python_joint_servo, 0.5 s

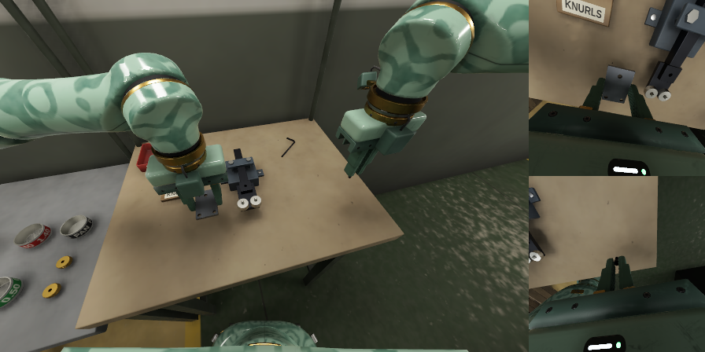R joints 134 45 -107 120 -100 102 -157, 426 -179 132, 0 0 -100, 27 -96 0, 8. L joints 107 37 -84 129 -119 116 -111, 378 122 84, -1 0 -100, 27 -96 -1, 42. Torso joints 241. Base. Camera 185 1 391, 65 0 -76, 0 -100 0
right.servo_j([2.337, 0.781, -1.873, 2.096, -1.737, 1.773, -2.732])
right.gripper.move(0.008)
left.servo_j([1.874, 0.654, -1.471, 2.245, -2.081, 2.024, -1.940])
left.gripper.move(0.042)
torso.move(0.241)
base.move(0.000, 0.000, 0.000)

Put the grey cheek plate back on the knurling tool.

right.servo_j([2.336, 0.781, -1.873, 2.096, -1.737, 1.772, -2.731])
right.gripper.move(0.000)
left.servo_j([1.899, 0.394, -1.484, 1.952, -2.097, 2.035, -1.995])
left.gripper.move(0.030)
